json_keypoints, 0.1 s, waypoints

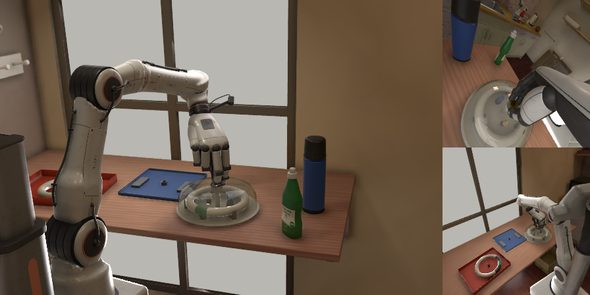R 504 -153 870, -1 -1 -100, -72 -70 1, 14, tips 21 44 176, 34 79 178, 8 81 178, -15 61 80, -31 60 72. Base. Camera -749 -806 1433, 85 43 -31, 44 -90 -3
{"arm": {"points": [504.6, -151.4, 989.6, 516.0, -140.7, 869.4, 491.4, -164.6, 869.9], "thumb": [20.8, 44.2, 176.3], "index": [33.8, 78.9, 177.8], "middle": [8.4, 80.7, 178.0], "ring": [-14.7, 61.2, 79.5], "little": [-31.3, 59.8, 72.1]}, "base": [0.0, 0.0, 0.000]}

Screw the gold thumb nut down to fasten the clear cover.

{"arm": {"points": [503.8, -152.4, 989.3, 509.8, -146.3, 869.2, 495.6, -160.5, 869.5], "thumb": [23.3, 64.9, 170.0], "index": [31.7, 68.0, 173.8], "middle": [8.1, 71.6, 174.2], "ring": [-14.7, 60.9, 79.6], "little": [-30.1, 58.8, 72.5]}, "base": [-0.3, -0.9, 0.000]}
